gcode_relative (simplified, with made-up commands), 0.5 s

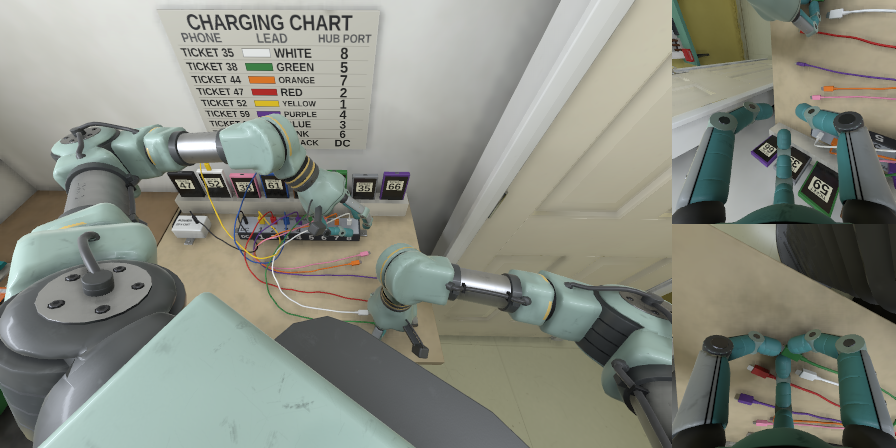R 317 62 2, 0 0 -100, -44 90 0, 11, tips 0 -12 131, 13 6 133, -13 6 132. L 407 201 182, 33 -52 -79, -78 31 -54, 31, tips 0 24 147, 20 -12 147, -20 -12 147. Base. Head 33 50. Camera 90 45 599, 54 35 -77, 55 -84 0

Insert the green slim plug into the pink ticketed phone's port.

T1 G91 G1 X38.3 Y18.2 Z39.8 A11.3 B6.1 C1.7 S0.0
T1 M100 (middle) 0.9 -0.4 -0.2
T2 G91 G1 X13.3 Y-21.1 Z-0.6 A0.0 B0.0 C0.0 S32.1
